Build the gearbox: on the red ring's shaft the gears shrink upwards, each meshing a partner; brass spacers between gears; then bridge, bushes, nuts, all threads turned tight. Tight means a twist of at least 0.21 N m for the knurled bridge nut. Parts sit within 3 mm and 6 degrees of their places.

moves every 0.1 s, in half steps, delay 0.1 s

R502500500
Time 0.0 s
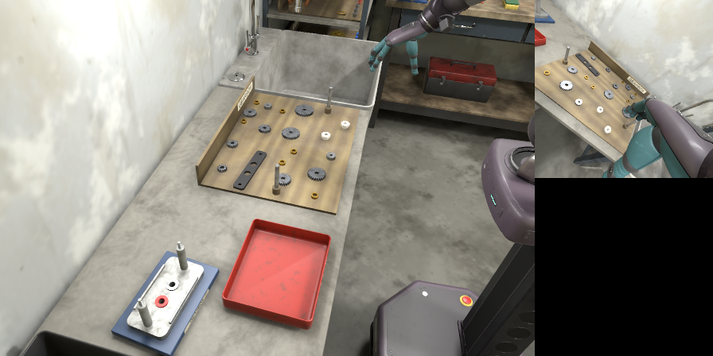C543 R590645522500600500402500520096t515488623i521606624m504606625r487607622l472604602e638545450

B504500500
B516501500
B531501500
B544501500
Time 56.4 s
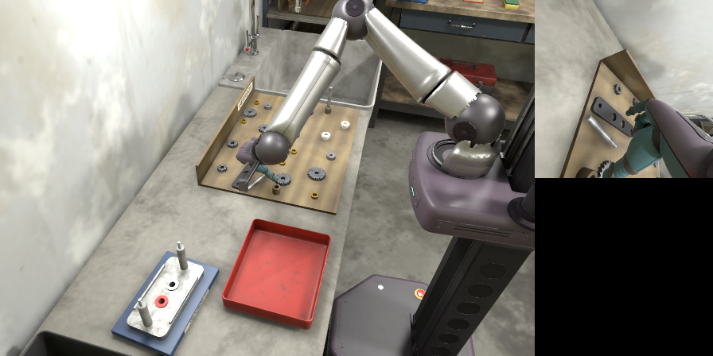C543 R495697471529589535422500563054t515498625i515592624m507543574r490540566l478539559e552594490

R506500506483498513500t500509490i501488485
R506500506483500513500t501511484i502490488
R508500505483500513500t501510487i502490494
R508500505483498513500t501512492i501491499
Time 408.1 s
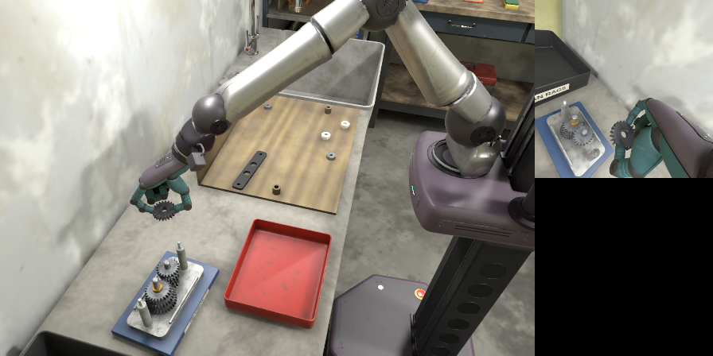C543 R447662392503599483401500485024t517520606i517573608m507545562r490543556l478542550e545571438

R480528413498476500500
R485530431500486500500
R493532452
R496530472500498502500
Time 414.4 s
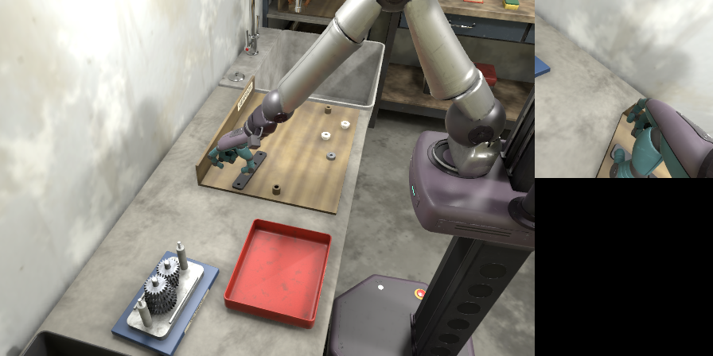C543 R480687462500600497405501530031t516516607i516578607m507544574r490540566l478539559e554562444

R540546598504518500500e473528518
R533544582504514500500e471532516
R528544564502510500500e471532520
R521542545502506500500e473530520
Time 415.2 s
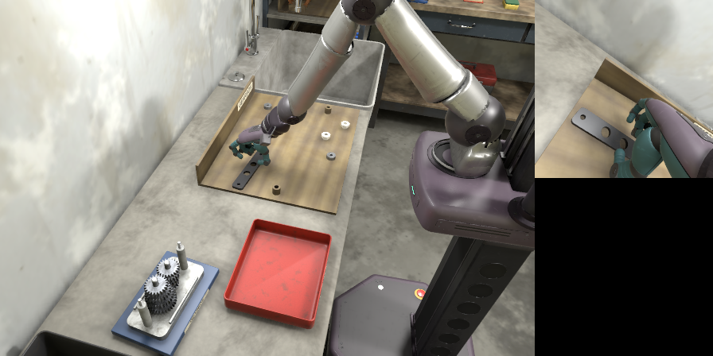C543 R489701484500600500409500542031t516516607i516578607m507544574r490540566l478539559e547571451

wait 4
R502500500
hold
hold
hold
R502504500t500502500i500498500
R502512500t500504499i500496499m500500498r500500498l501500498
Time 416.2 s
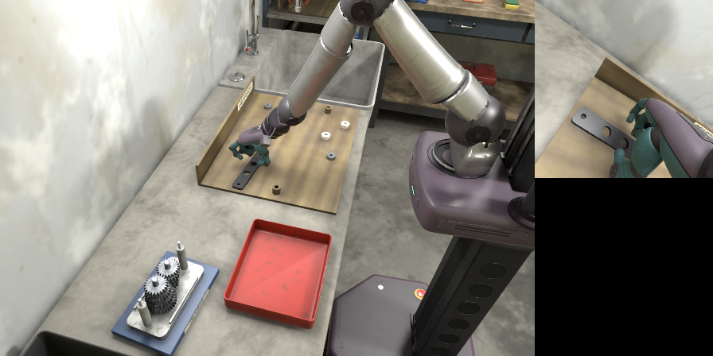C543 R489702484500600500409500542030t516516607i516578607m507544574r490540566l478539559e546571450

R500524500t500502500i500499500m499500500r499500500l501500500
R500532500t500499500r500500501
R502530500
R504524500t500499500m500500501
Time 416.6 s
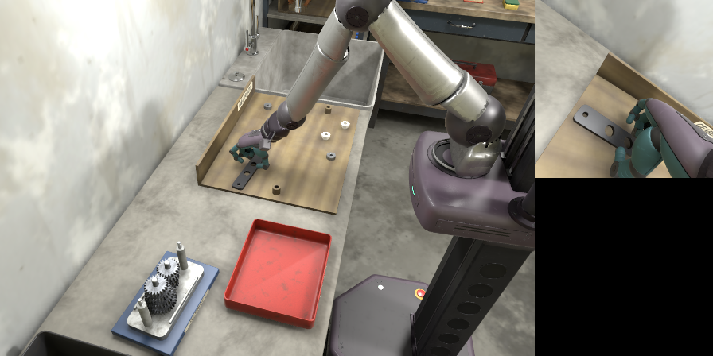C543 R489706484500600500409500542028t516517607i516576607m506544574r490540566l479539559e543575450

R502516500
R502512500
hold
hold
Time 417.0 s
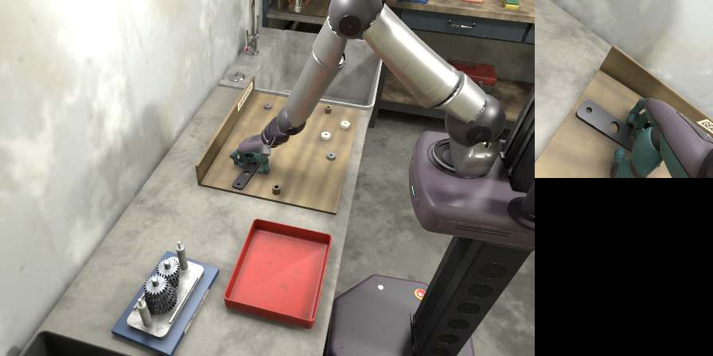C543 R489709484500600500409500542029t516517607i516576607m506544574r490540566l479539559e541577450

hold
Rt501505500i501495501
hold
Rt501505500
Ri500495500
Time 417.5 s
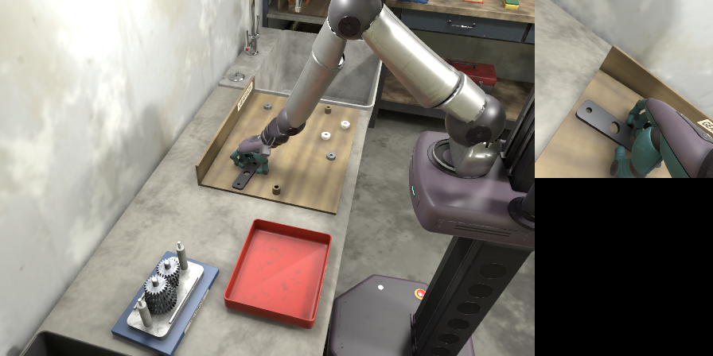C543 R489709484500600500409500542022t517521607i517572608m506544574r490540566l479539559e541577450

Ri500495500
Rt500501500i500495500
Rt500500499i500499500
Rt500503499i501497499m500500498r500500498l500500499
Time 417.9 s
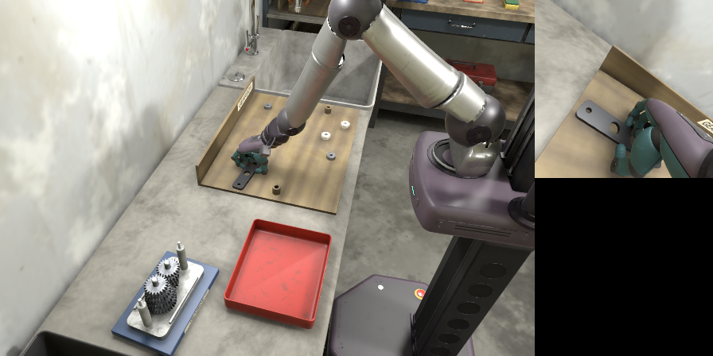C543 R489709484500600500409500542019t517522606i517569608m506544574r490540566l479539559e541578450

Rt500506498i501494498m500500497r500500497l500500497
Rt500507498i501493497m500500497r500500497
R502496500t501508498i501492498m500500497r500500497l501500497
R502490500m500500497r500500497
R502480500m500500497r500500497l501501498
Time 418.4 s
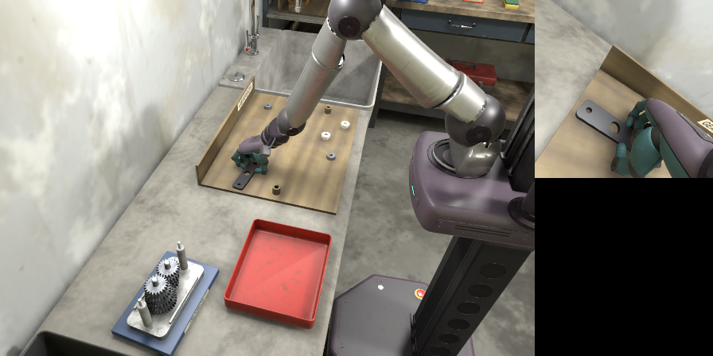C543 R489709484500600500409500542018t517524606i517568608m506544570r490540562l479539556e542577450

R500470500i501492497m500500497r500500497l500500498
R500460502
R502454502m501500497r500501497l500500498
R502460502
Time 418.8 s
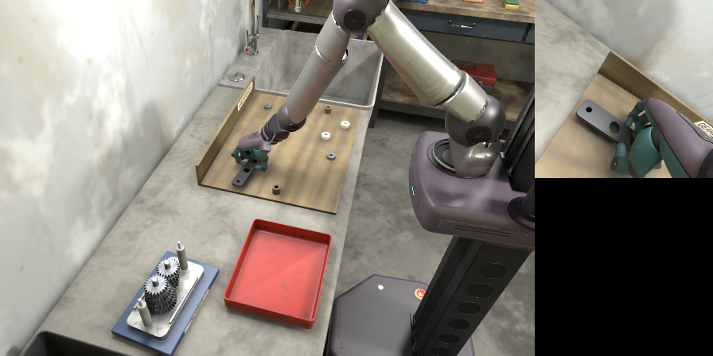C543 R489704484500600500409500542017t517524607i517568608m506544567r490540559l479540553e546572450

R502476500m500500497
R502490500m500501498r499501499l500501499
hold
hold
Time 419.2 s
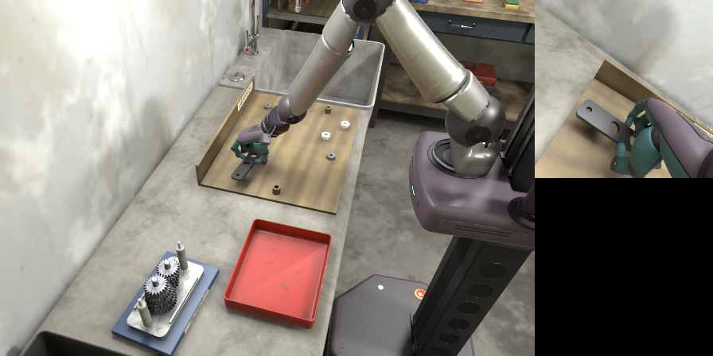C543 R489700484500600500409500542018t517524607i517568608m507545563r490541557l479541552e548570450

Rr500501499l500501499
R500486496
R497468490
R492448476
R485434457
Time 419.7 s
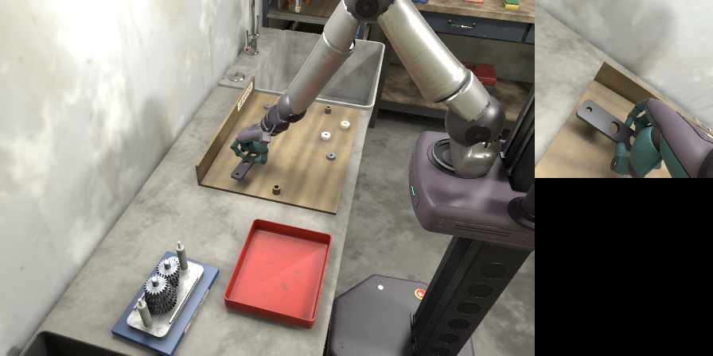C543 R488697482500600500409500542018t517524607i517568608m507545563r490542556l478542551e551567449

R476430435500498500500
R468430416
R464434402500498500500
R459440392500498500500
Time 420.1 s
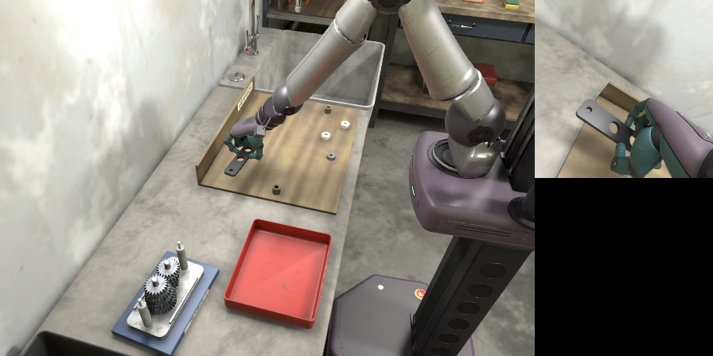C543 R484685470500600500409500541018t517524607i517568608m507545563r490542556l478542551e557560438

R459446388500496500500
R457450387
R457456387
R456460385500498500500
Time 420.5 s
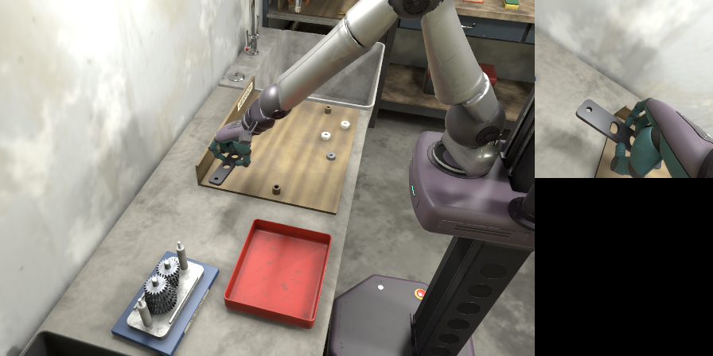C543 R476675450500600500408500539018t517524607i517568608m507545563r490542556l478542551e560559423

R456464385
R456468385500496500500e504512444
R456472383e499516450
R456474383e495522450
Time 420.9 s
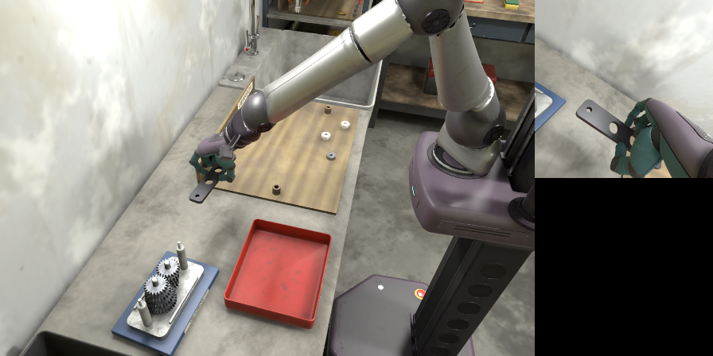C543 R467669429500600500407500538018t517524607i517568608m507545563r490542556l478542551e561561412

R454478383500498500500
R454482383500496502500
R454488381
R456496381
